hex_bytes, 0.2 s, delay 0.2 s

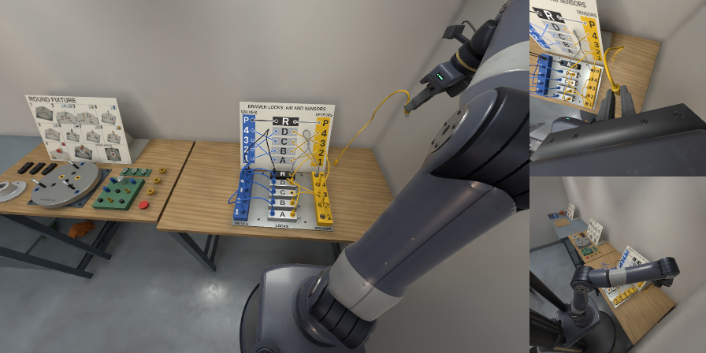R 411 267 469, -14 94 32, 90 -1 44, 13. Base. Camera 663, 0 78 63, 100 0 0

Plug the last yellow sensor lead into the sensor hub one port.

77F7786D876B8B7927FF0800800800
